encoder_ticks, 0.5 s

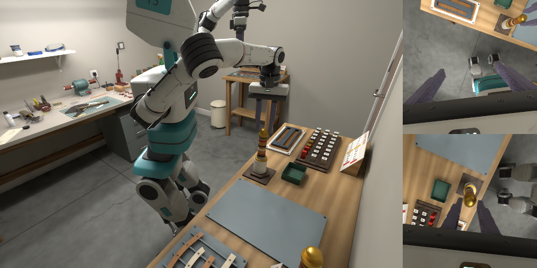R joints 133 20 -121 91 -49 80 158, 454 -96 228, 0 0 -100, -98 22 0, 37. L joints 160 29 -117 87 148 -107 52, 337 160 439, 0 0 -100, 0 -100 0, 128. Torso joints 336. Base. Camera 389 -832 604, -22 85 -49, 97 22 -5
3562,2278,674,3081,1485,2956,3849,37,3870,2376,715,3033,3730,829,2637,128,336,0,0,2048

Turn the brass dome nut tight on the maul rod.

3665,2330,699,3137,1543,3024,3865,37,3870,2377,714,3035,3730,830,2638,128,336,0,0,2048
